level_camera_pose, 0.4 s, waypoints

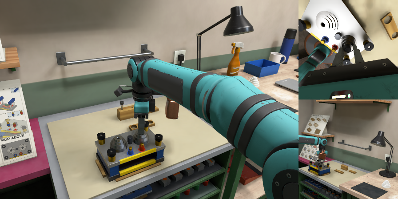R -11 465 682, 0 100 0, 1 0 100, 29. Camera 601, 2 45 89, 100 -4 0
R497616421500600500501500600029

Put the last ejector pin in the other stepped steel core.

R496612423500600500501500600039
